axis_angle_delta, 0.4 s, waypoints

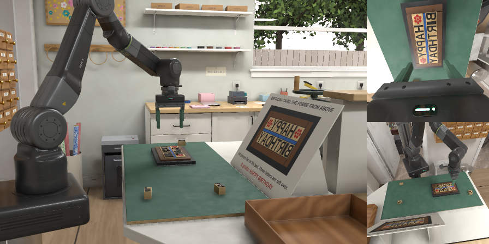R 552 151 130, 0 0 -100, -95 30 0, 80. Camera -27 -1054 355, 46 87 -16, 88 -47 0

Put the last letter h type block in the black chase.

done
